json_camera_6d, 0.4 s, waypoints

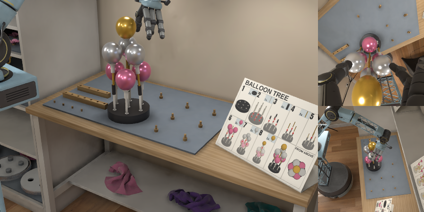R -68 -331 1871, -20 92 33, 42 39 -82, 105, tips 0 -65 176, 30 125 157, 0 63 178, -30 125 157. Camera 910, 0 -90 -43
{"arm": {"position": [-0.068, -0.331, 1.871], "rotation": [0.883, 0.021, 0.469, 0.425, 0.389, -0.818], "gripper": 0.105, "thumb": [0.000, -0.065, 0.176], "index": [0.030, 0.125, 0.157], "middle": [0.000, 0.063, 0.178], "ring": [-0.030, 0.125, 0.157]}}

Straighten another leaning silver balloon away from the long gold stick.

{"arm": {"position": [-0.063, -0.307, 1.828], "rotation": [0.966, 0.233, 0.112, 0.001, 0.429, -0.903], "gripper": 0.106, "thumb": [0.000, -0.066, 0.176], "index": [0.030, 0.125, 0.157], "middle": [0.000, 0.064, 0.178], "ring": [-0.030, 0.124, 0.158]}}
